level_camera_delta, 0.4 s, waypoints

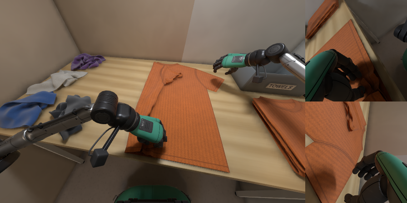R 398 321 522, 19 81 55, -91 -6 40, 44, tips 15 17 125, 21 76 126, 4 77 126, -12 77 122, -28 79 109. L -2 378 136, 3 100 8, -99 2 14, 18, tips 15 -30 124, 21 -62 125, 4 -64 125, -13 -63 122, -28 -66 109. Base. Head 0 34. Camera 400, 0 74 67, 100 0 0

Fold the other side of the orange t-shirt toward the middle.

R500500500500500500499t500500500m501500500r500500500l500500500 L500500500500500500488t500495500i500508500m500507500r500510500l500508500 B500500500
